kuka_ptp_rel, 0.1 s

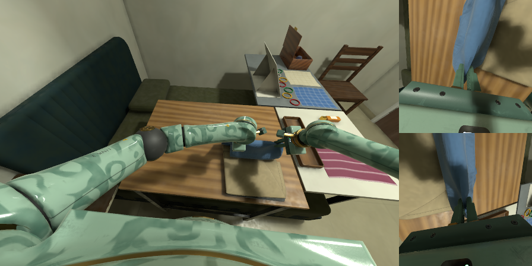R joints 55 64 -77 101 75 -58 -39, 482 -329 946, 39 15 -91, 91 10 41, 7. L joints 60 -10 -84 67 60 -91 17, 477 -131 950, 41 -9 -91, -91 -3 -41, 8. Torso joints 447. Base. Camera 109 7 1477, 61 6 -79, 9 -100 0

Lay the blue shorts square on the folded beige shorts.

R: PTP_REL {A1 -1.04, A2 0.34, A3 -0.42, A4 0.57, A5 -0.88, A6 0.53, A7 0.88}
R: GRIP(4.4)
L: PTP_REL {A1 -0.27, A2 0.25, A3 -1.71, A4 0.63, A5 0.40, A6 0.68, A7 1.30}
L: GRIP(4.4)
